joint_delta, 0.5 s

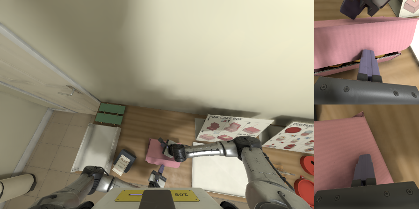R joints 31 36 -105 116 2 -50 -139, 212 -47 128, 22 46 -86, 91 -42 0, 0. L joints 4 20 -111 101 -64 -77 -87, 77 -32 134, 75 -42 -50, -49 -87 0, 0. Torso joints 748. Base. Head 0 69. Camera 216 0 932, 36 0 -93, 0 -100 0

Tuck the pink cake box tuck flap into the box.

R493496499492493503503501 L513503521494565529489501
